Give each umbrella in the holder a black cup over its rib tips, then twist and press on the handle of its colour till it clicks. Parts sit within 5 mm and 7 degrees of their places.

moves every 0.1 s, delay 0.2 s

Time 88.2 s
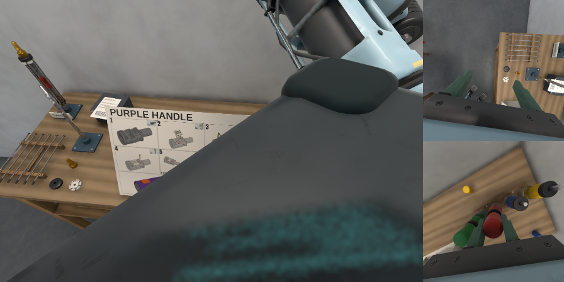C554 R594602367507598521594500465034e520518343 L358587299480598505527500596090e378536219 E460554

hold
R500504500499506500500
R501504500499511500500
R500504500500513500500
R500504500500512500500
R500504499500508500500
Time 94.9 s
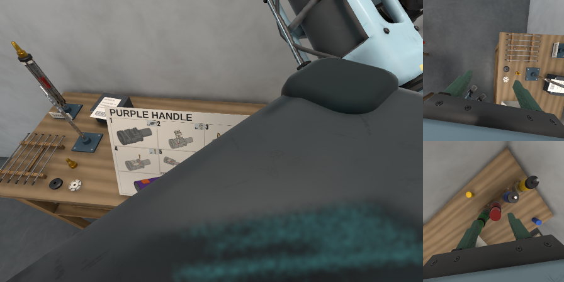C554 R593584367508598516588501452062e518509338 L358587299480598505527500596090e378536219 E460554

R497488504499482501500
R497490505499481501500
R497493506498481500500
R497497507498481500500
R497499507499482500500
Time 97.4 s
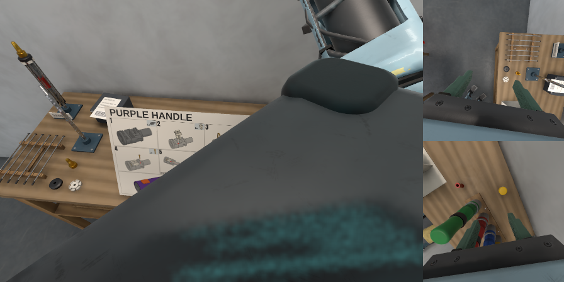C554 R582609390494600502529500596062e534516347 L358587299480598505527500596090e378536219 E460554

R496526512500481499500e506518506
R496526512501481498500e505519506
R496527512501482498500e505520505
R495525513501482499500
R495525512500481499500
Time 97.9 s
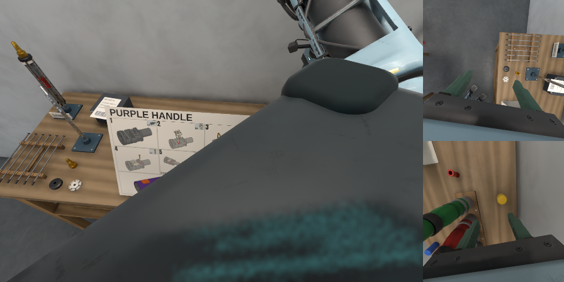C554 R580623396496600500494500600062e537526350 L358587299480598505527500596090e378536219 E460554

R496527511500481499500
R496526511501481499500e497531503
R497526509501482499500e493534501
R498523505501485499500e496527500
R499517503501489499500e498518499
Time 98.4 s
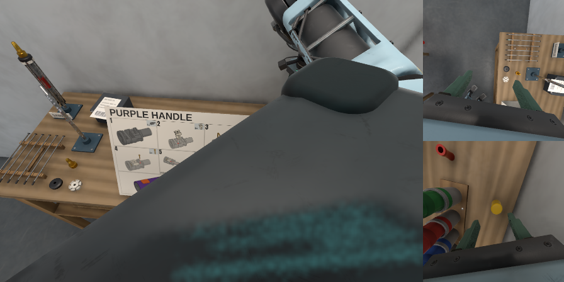C554 R577637403498600500460500592062e538540352 L358587299480598505527500596090e378536219 E460554

R500509501501494500500e499510499
hold
hold
hold
hold
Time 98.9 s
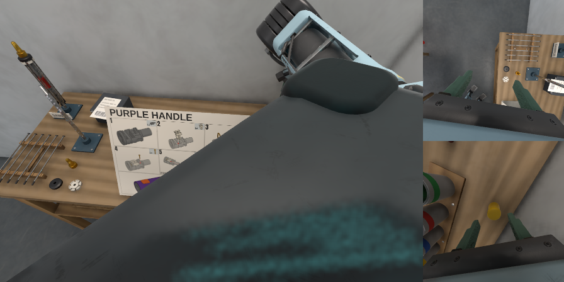C554 R576645404499600500444499583062e537549352 L358587299480598505527500596090e378536219 E460554

R499506500499500499500
R498513500e498515499
R498521501e498524498
R499525501e500528496
R500525500e502528495
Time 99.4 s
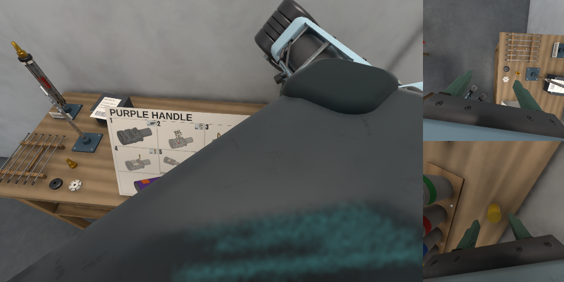C554 R576648404500600500445500583062e537552352 L358587299480598505527500596090e378536219 E460554

R500521500
R500516500
R500510500
R501505500
R501502500
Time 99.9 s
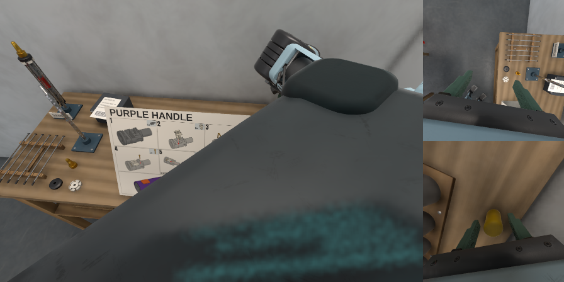C554 R576660404500600499445500583062e538565350 L358587299480598505527500596090e378536219 E460554

hold
R500500500500499500460
R500500500500499500460
R500500500500500500460
R500499500500500500461
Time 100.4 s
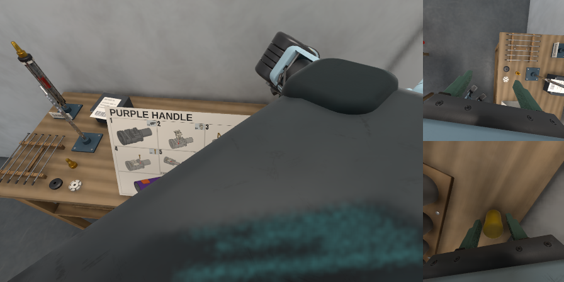C554 R576660404500600500444500583046e539566350 L358587299480598505527500596090e378536219 E460554

hold
hold
R500499500
R500492500500498500500
R500481500500496500500
R502467498500492500500
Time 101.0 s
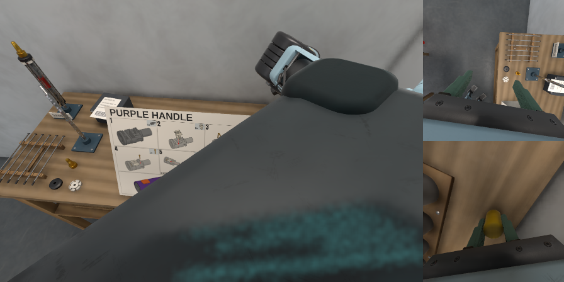C554 R576660404500600500444500583033e539566350 L358587299480598505527500596090e378536219 E460554

R504456496500489500500e488464504
R509450494500486500500e491459503
R514449491499485500500e495460501
R520452487499484500500e500463500
R525455484499483500500e504465499
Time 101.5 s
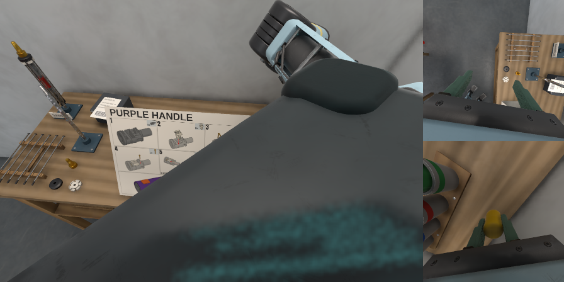C554 R578641403500600501431500572033e534550351 L358587299480598505527500596090e378536219 E460554

R530460481499482500500e509468499
R533464479499482500500e513471499
R537469476500483500500e517474499
R539472475500484500500e520477498
R541475473499484500500e524480498
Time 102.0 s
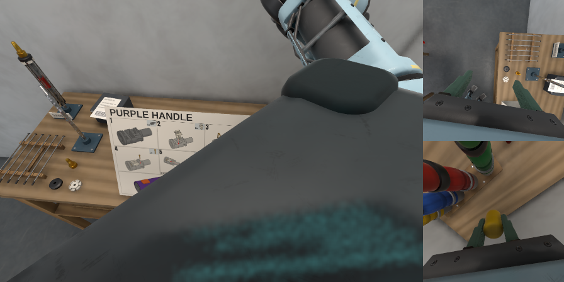C554 R592618394500600500412500547033e537532351 L358587299480598505527500596090e378536219 E460554

R542477474499483500500e526481497
R542478474500483500500e528482496
R542477474500484500500
R540478474500484500500
R537481476499485499500
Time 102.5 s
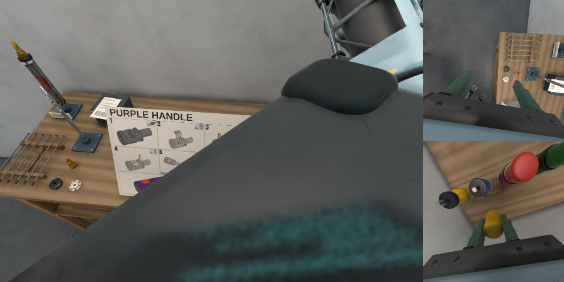C554 R615604380500600500402500518033e550520350 L358587298480598505527501596090e378536219 E460554

R529484482500489499500
R520489488500492500500
R510495494
hold
hold
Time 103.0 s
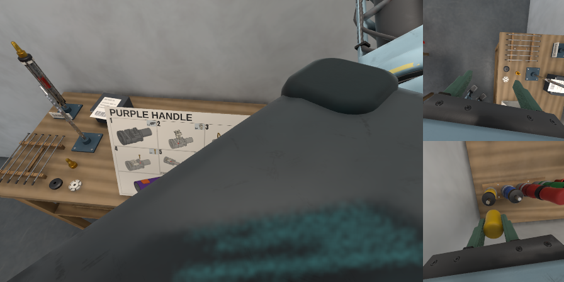C554 R632595370500600500400500494033e562516347 L358587299480598505527500596090e378536219 E460554

hold
hold
hold
hold
R500503493e502495498
R501507486e502496498
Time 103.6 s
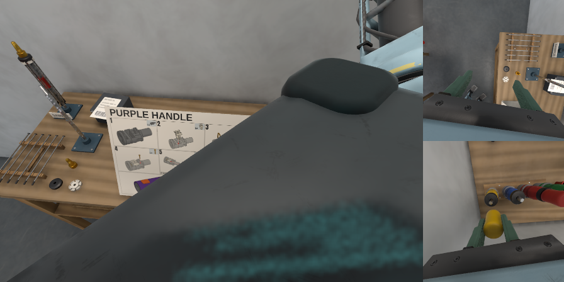C554 R633595369500600500400500494033e563516347 L358587299480598505527500596090e378536219 E460554

R501509484e502498499
R502510486
R501511491
R500509497
R499510499
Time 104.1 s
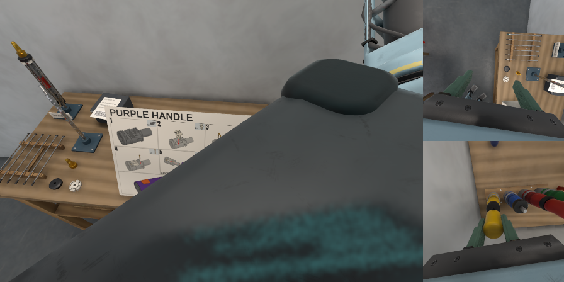C554 R634599362500600500400500494033e564514347 L359587298480598505527501596090e378536219 E460554

R500509500
R500507500
hold
hold
R500506500500495501500
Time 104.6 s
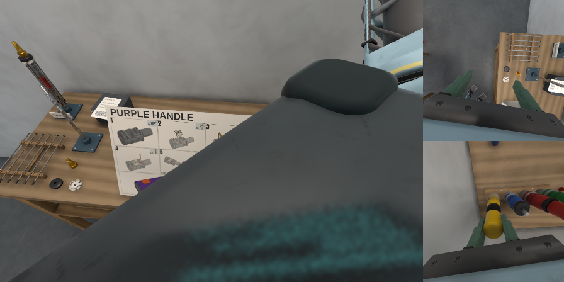C554 R634601362501600500400501493033e565515347 L359587299480598505527500596090e378536219 E460554

R500504500500490501500
R500504500500487500500
R500504500500488500500
R500501500500493500500
R500499500500497500500
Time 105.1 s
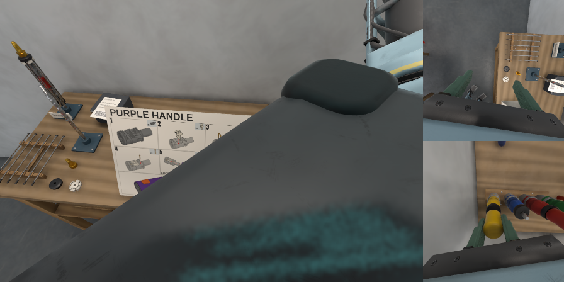C554 R634602362500600500402501479033e565515346 L359587298480598505527500596090e378536219 E460554

hold
hold
R500503500500498500500
R500507500500495500500
R500511500
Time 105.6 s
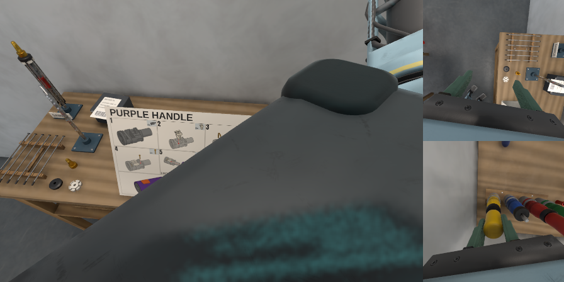C554 R634602362500600500403500474033e566514346 L359586298480598505527500596090e378536219 E460554

R500512500
R500515500
R500517500
R500518500e507505500
R500522500
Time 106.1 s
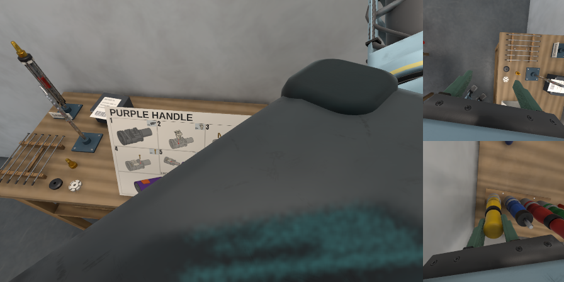C554 R634608362500600500405500470033e567517347 L359586298480598505527500596090e378536219 E460554

R501524500
R501522500
R501510500
R500496500
R500486500
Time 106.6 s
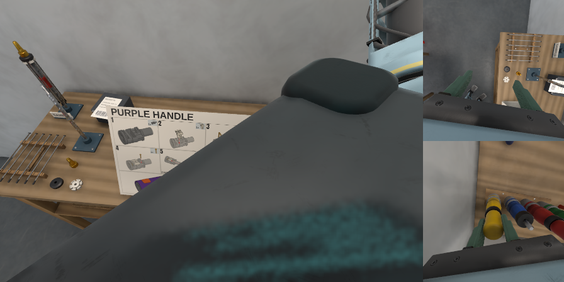C554 R634609363501600500405501470034e569517348 L358588299481598505527500596090e379537220 E460554

R500479500
R499484499
R499492500
hold
hold
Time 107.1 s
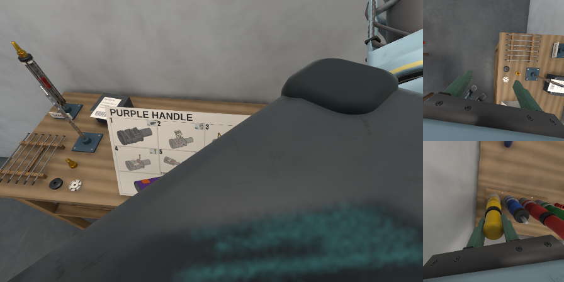C554 R633603362500600500405500470033e566514347 L358587299480598505527500596090e378536219 E460554

hold
hold
R500503500
R500507500
R500509500
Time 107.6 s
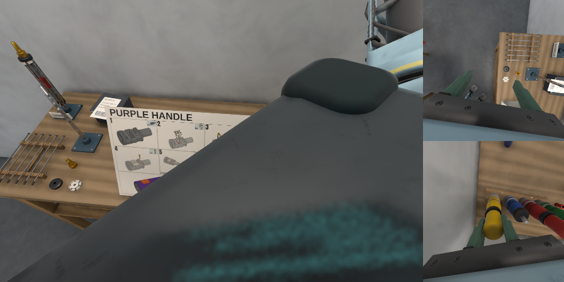C554 R633603362500600500405500470033e566514346 L358587299480598505527500596090e378536219 E460554

R500509500
R500509500
R500508499500500500529
R500505499
hold
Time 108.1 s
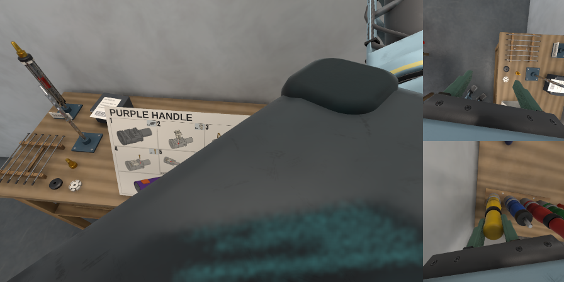C554 R633608362500600500405500470033e567516347 L358587299480598505527500596090e378536219 E460554

R500500500
R500498500
R500491500
R498482500499500500500e494489497
R493470500498500500500
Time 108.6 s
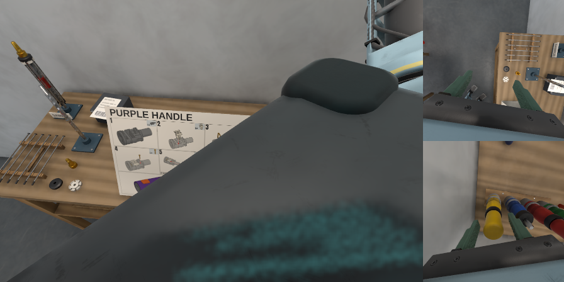C554 R633608362500600500404500470062e567517347 L358587299480598505527500596090e378536219 E460554

R485461501498500500500
R472462503498500499500
R460470503497500499500
R452483504496500499500
R448493504496500499500e451495494
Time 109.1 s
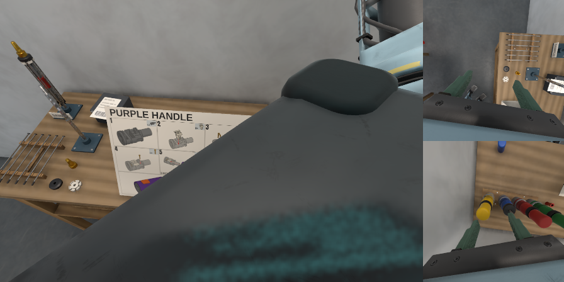C554 R625590363501600497405500470062e557509345 L358586298480598505527500596090e378536219 E460554

R447498504496500499500e452498492
R447499504496500499500e454500490
R447500504496500499500
R446499504497500500500
R446499505497500500500
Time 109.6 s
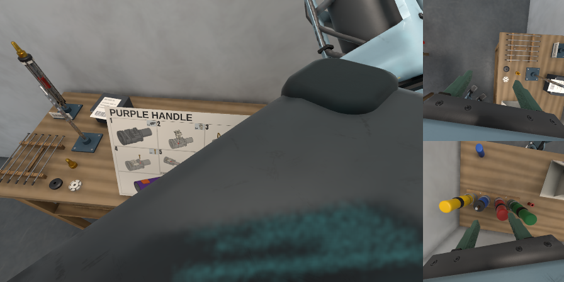C554 R596587365504599490405501470062e531507342 L358587299480598505527500596090e378536219 E460554

R447499504497500499500
R447500504497500499500
R447499504496500500500e467506480
R449499505496500500500e472504480
R453499504497500500500
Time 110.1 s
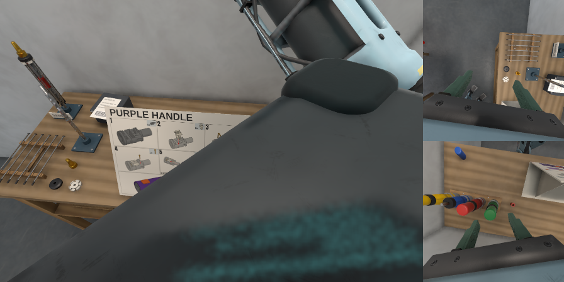C554 R568587366506599485405501470062e507511332 L358587299480598505527500596090e378536219 E460554

R463500503498500500500
R476500502499500500500
R488500501
hold
hold
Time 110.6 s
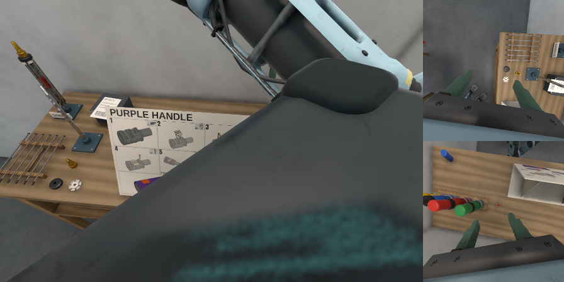C554 R548587368507598481405500470062e495513323 L358587299480598505527500596090e378536219 E460554

hold
hold
B501501494
B501503484
B502506472
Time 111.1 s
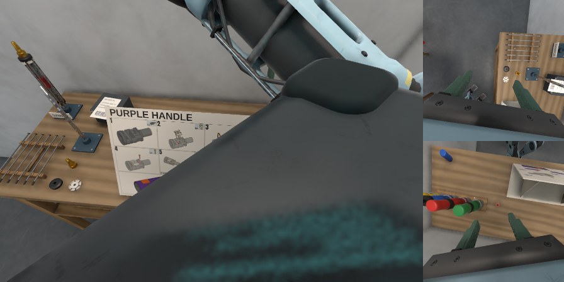C554 R547587368506598480405500470062e495514323 L358587299480598505527500596090e378536219 E460554

B504508461
B505510450
R499500501 B505512442
B506514435
B507515428
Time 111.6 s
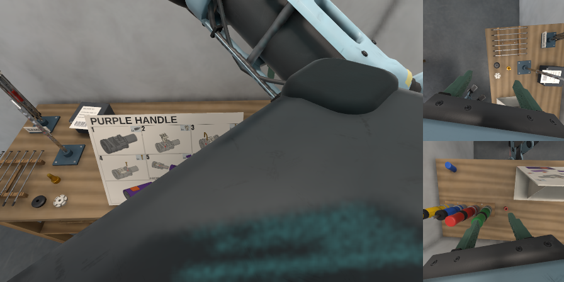C554 R547587368506598481405500470062e493513323 L358587299480598505527500596090e379536216 E460554

B508515424
B508516422
B508516421
B507515422
B507515425
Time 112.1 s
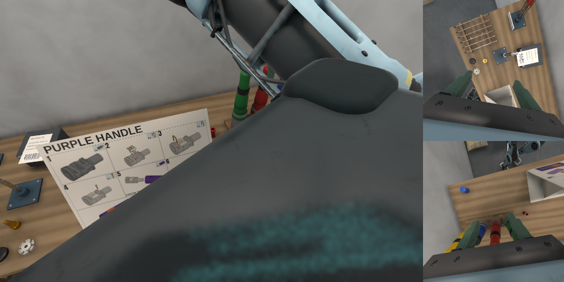C554 R547587368506598480405500470062e493513323 L358587299480598505527501596090e379536215 E460554

B507514430
B507513436
B505511444
B504510453
B503508463
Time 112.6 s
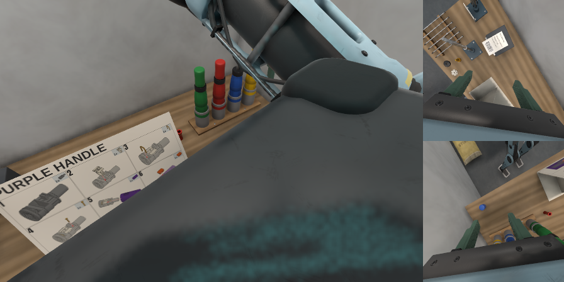C554 R547587368506598481405500470062e493513323 L358587299480598505527501596090e379536217 E460554

B503505474
B501503485
hold
hold
hold
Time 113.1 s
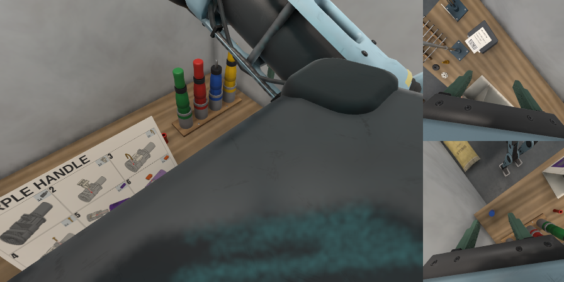C554 R547587368506598480405500470062e495513323 L358587299480598505527501596090e378536219 E460554

hold
hold
R501509502500496500500
R502519503500492500500
R504531506500487500500
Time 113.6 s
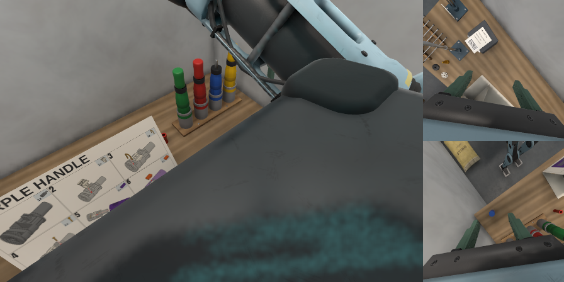C554 R547587368506598481405500470062e495514323 L358587299480598505527500596090e378536219 E460554

R505540508500484500500
R505545509500482500500e504521513
R505546510500481500500e505520513
R505545509500481500500
R505545509500481500500
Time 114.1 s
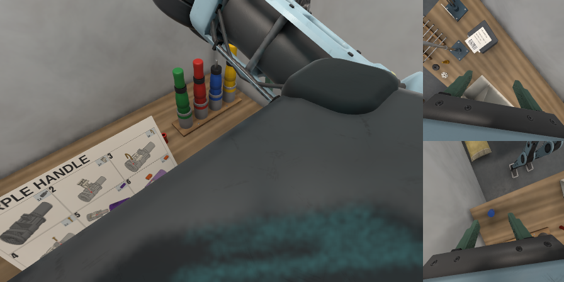C554 R549606372511598483417500445062e495522328 L358587299480598505527500596090e378536219 E460554

R505545510501481500500
R504546509500481500500
R504545508500481500500e509526510
R504543508501482500500e509523508
R503535505501486500500e507520506
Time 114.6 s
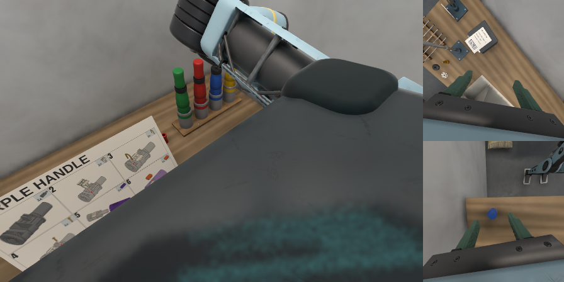C554 R552631377517598487441499419062e499536334 L358587298480598505527500596090e378536219 E460554

R501525502500490500500
R500512501500495500500
hold
hold
hold
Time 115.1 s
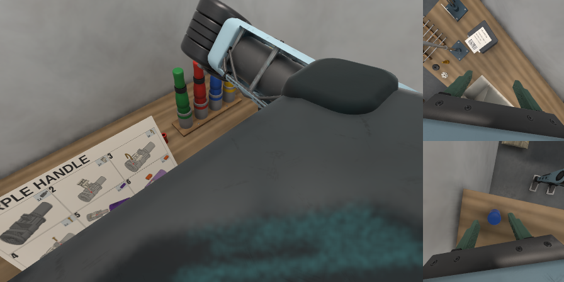C554 R553645379519598491458500409062e502546337 L358587299480598505527500596090e378536219 E460554

hold
R500506501
R500513501501500500500
R500521500
R500525500
R500524501
